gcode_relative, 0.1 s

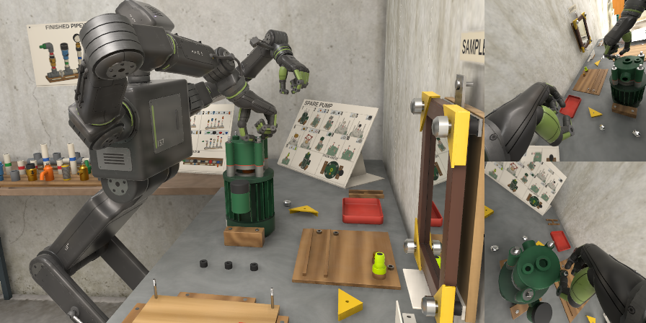R 372 -28 259, 0 0 -100, 69 73 0, 7, tips 18 31 106, 18 63 108, 6 43 74, -10 40 66, -22 39 60. L 371 297 338, 0 -26 -97, -82 55 -15, 8, tips 18 -30 106, 18 -64 108, 6 -44 74, -10 -40 66, -22 -39 60. Base. Camera 723 -1034 487, -36 90 -25, 93 36 -5

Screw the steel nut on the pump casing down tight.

T1 G91 G1 X0.2 Y0.3 Z0.3 A0.0 B0.0 C6.4 S7.1
T2 G91 G1 X0.0 Y0.0 Z0.0 A0.0 B0.0 C0.0 S8.7
